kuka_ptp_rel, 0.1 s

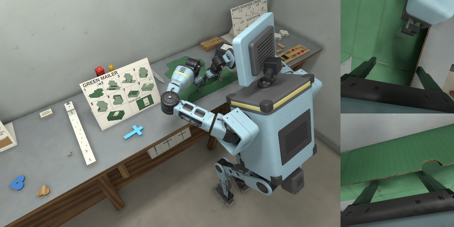R joints 123 21 -91 99 -102 87 -100, 539 -52 17, 23 -1 -97, 3 100 0, 109. L joints 125 33 -86 98 -83 83 -24, 528 95 58, 3 -21 -98, -100 -1 -3, 110. Torso joints 332. Base. Camera -228 816 1053, 51 -35 -78, -57 -82 0

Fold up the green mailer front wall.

R: GRIP(110.0)
L: PTP_REL {A1 0.00, A2 0.02, A3 0.00, A4 0.05, A5 0.00, A6 0.00, A7 0.03}
